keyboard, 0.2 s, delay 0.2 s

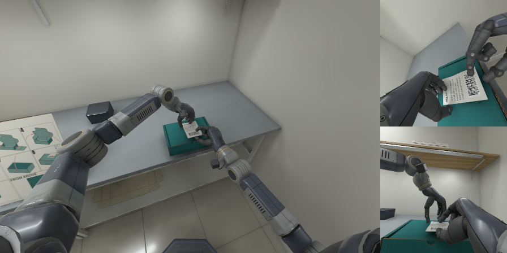R 35 488 440, -69 46 55, 9 -71 70, 10, tips 15 29 125, 16 63 125, 7 43 71, -10 41 65, -21 39 59. L -23 505 529, -8 100 2, -78 -4 -62, 36, tips 15 -21 124, 22 -71 125, 4 -72 125, -13 -73 122, -28 -75 109. Base. Camera 1396, 0 71 71, 100 0 0

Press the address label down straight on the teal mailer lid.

R> s1 x1 middle 0 0 1 L> z5 index 0 -1 0
